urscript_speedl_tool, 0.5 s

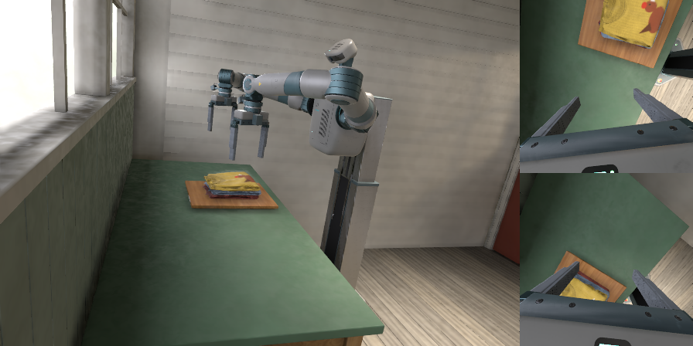R -160 312 1824, -1 100 1, 75 0 66, 127. L -10 312 1306, 0 100 0, 75 0 66, 128. Base. Camera 590, 3 28 96, 99 -12 0

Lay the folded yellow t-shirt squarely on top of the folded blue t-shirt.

halt
